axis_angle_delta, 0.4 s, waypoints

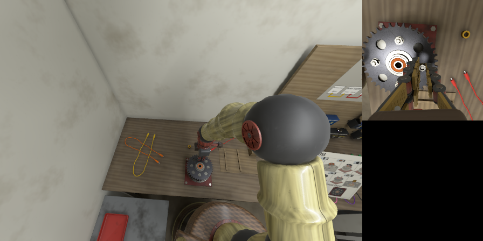R 378 218 140, -1 -1 -100, 93 37 -1, 11. Base. Camera 43 218 976, 53 20 -82, 35 -94 0

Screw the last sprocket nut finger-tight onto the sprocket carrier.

position: -0.1 0.0 -0.1; rotation: 0.00 0.00 -1.00 54.7; gripper: 0.0
base: 0.0 0.0 0.0
